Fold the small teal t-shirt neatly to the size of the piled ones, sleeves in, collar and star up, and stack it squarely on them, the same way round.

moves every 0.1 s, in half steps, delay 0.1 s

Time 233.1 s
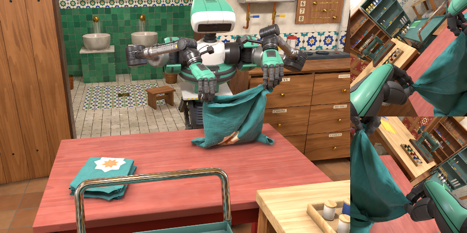C521 R532597562501600493555494417000t515547621i521557626m504556624r487552622l472554609e456572640 L591588575501600491511509599000t516453621i523440626m504445624r488448622l473446609e644583658

R484432528496514499500 L494442523496500499500
R487432528496514499500e489468517 L494442523496500499500e501468504
R491432531496510499500 L494442523
R493434531496506499500 L496444524496500499500
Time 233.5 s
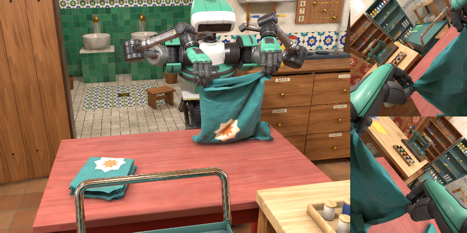C521 R530585567501600490548491413000t515547621i521557626m504556624r487552622l472554609e454567642 L590578579501599488511511599000t516453621i523440626m504445624r488448622l473446609e644579658

R493436529496504497500 L496444524
R494436527496502499500 L496446524496500499500
R492438527496502499500 L496446524496500499500
R494440527496502499500 L497450522
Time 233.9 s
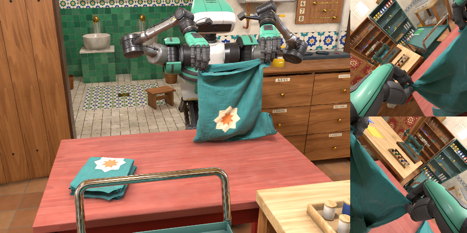C521 R528572573502599487545488411000t515547621i521557626m504556624r487552622l472554609e453563645 L589566584502599486511514598000t517453621i523440626m504445624r488448622l473446609e643573659

R494442527496502499500e498474514 L499450522498500500500
R494444527496502499500 L497452522496500499500
R494444527 L497454522496500499500
R496448526498502500500 L497456520496500499500
